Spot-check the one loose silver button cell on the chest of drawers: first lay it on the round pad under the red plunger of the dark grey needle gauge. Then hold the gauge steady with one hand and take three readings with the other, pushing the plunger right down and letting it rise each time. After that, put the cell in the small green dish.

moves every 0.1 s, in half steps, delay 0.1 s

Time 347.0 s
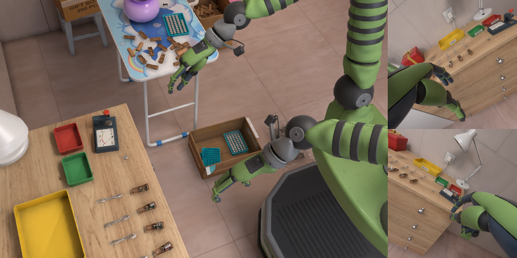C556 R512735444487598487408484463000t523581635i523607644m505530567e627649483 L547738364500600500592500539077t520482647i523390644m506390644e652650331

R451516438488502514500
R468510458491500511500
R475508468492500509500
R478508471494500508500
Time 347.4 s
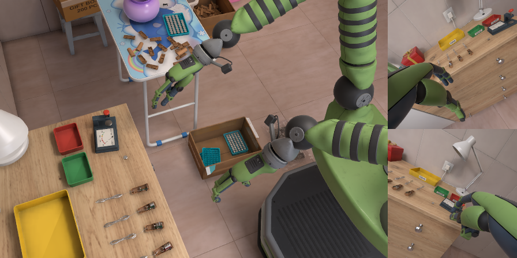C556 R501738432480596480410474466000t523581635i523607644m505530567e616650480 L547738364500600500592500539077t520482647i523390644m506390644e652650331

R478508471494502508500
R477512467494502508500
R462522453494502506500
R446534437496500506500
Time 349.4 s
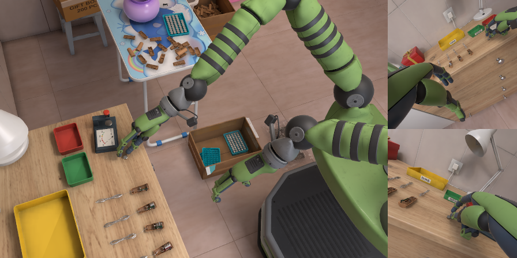C556 R478761402473593475411466468000t523583634i523607644m505530567e577675483 L547738364500600500592500539077t520482647i523390644m506390644e652650331

hold
hold
hold
hold
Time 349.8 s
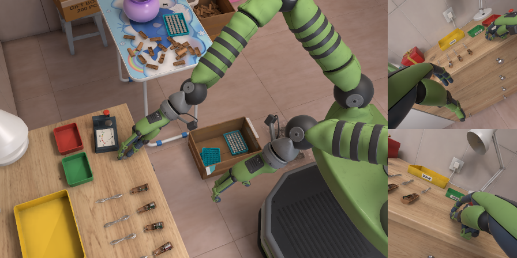C556 R478763402473593475411466468000t523583633i523607644m505530567e577676484 L547738364500600500592500539077t520482647i523390644m506390644e652650331

R502498499i501494501
Ri502494501
Ri502494501
Ri502494501
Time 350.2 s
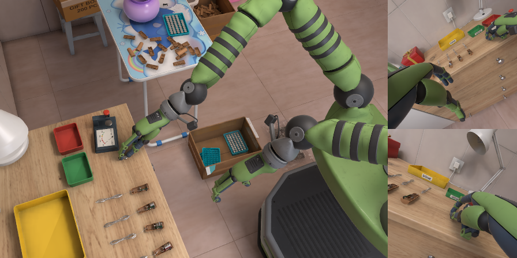C556 R478763402473593475412466468000t523583634i524604644m505530567e577676484 L547738364500600500592500539077t520482647i523390644m506390644e652650331

Rt501501499
Ri501494501
Rt501502499
Rt501503498
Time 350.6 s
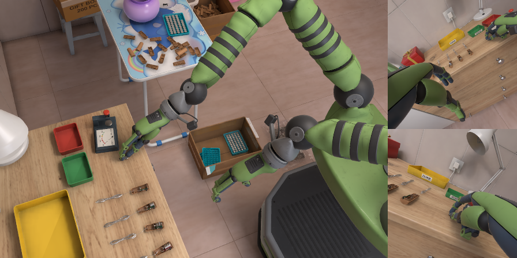C556 R478763402473593474412466468000t524584633i527601645m505530567e577676484 L547738364500600500592500539077t520482647i523390644m506390644e652650331

Rt501502499
hold
hold
R503488501502498499500t498499501i500497500
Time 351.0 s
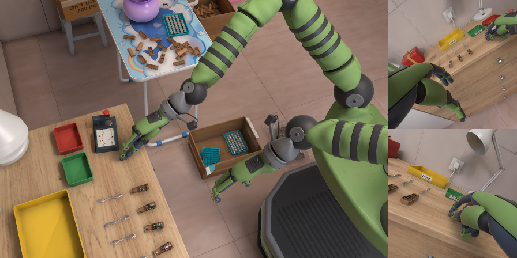C556 R478763402473593474412466468000t525585632i527600645m505530567e577676484 L547738364500600500592500539077t520482647i523390644m506390644e652650331

R503476503
R499460509
R496450514t500498501
R496460514
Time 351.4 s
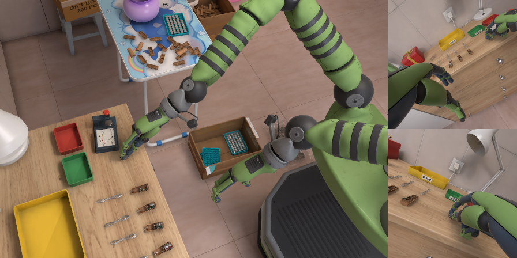C556 R478761403474593475412466467000t523583633i527599645m505530567e578674482 L547738364500600500592500539077t520482647i523390644m506390644e652650331

R499474509t501500500
hold
hold
R502496499t500502499i500498500
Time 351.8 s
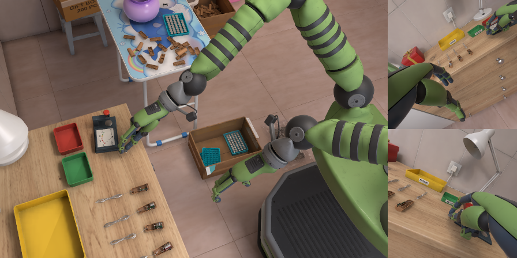C556 R477756404474593475412466467000t523582634i527598645m505530567e581670480 L547738364500600500592500539077t520482647i523390644m506390644e652650331

Rt501503498
hold
R502484506t500502499i500498500
R501458516t500503498e527470479
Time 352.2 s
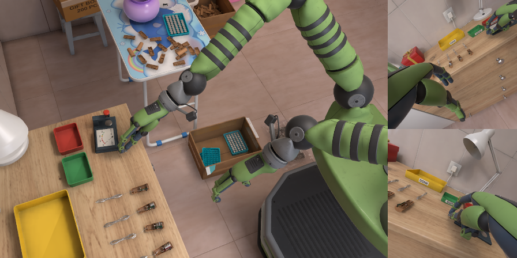C556 R477756404474593475412466467000t524583633i527598645m505530567e581670480 L547738364500600500592500539077t520482647i523390644m506390644e652650331

R500434532497506499500e545454469
R498424547491514499500t500502499e552450473
R496434560484524497500e547464495
R495454569480534496500
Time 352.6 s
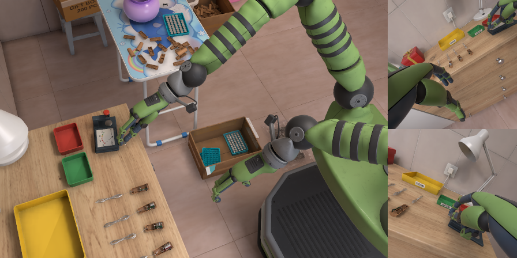C556 R476748408474593474411466470000t523583633i527599645m505530567e587664476 L547738364500600500592500539077t520482647i523390644m506390644e652650331

R492476574475538495500t500499501 L488498502505500503500
R490492575473540494500 L464496507513502506500
R489502571468536493500 L433494513523502512500
R487510563463530491500t501502499i500498500 L403492518533502517500
